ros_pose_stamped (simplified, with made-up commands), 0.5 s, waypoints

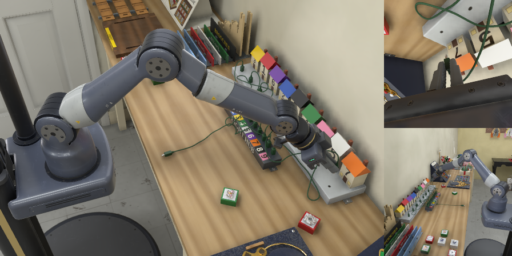R 725 -324 970, 62 -31 -72, 45 90 0, 11. Base. Camera 117 -913 1848, 24 68 -70, 94 -33 0
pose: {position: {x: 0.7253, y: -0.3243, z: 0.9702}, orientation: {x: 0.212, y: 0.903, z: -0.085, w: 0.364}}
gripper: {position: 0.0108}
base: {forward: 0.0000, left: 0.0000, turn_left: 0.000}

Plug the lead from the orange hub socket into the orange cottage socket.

pose: {position: {x: 0.7249, y: -0.3226, z: 0.9208}, orientation: {x: 0.208, y: 0.904, z: -0.083, w: 0.363}}
gripper: {position: 0.0000}
base: {forward: 0.0000, left: 0.0001, turn_left: 0.000}
